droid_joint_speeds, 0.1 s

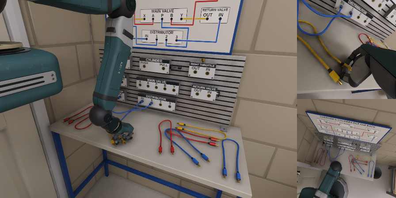R joints 8 82 122 -62 18, 409 -24 -3, 6 18 -98, 93 -38 -1, 1, tips 17 35 106, 19 58 107, 6 44 69. Torso joints 788. Camera -61 -391 466, 82 42 -39, 47 -88 2

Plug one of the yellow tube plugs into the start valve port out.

[-0.01, 0.00, 0.01, -0.01, 0.01, 1.00, 0.006, -0.001, -0.013, 0.000, 0.000, 0.000, 0.000, 0.000, 0.000, 0.000]
